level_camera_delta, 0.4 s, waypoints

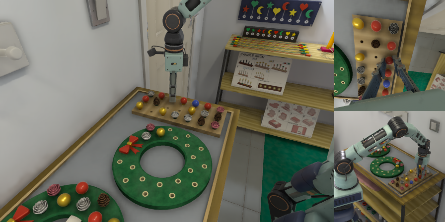R 26 416 672, 0 100 0, 1 0 100, 24. Base. Camera 471, 1 59 81, 100 -1 0

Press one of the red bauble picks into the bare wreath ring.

R499449486500499500491 B500500500
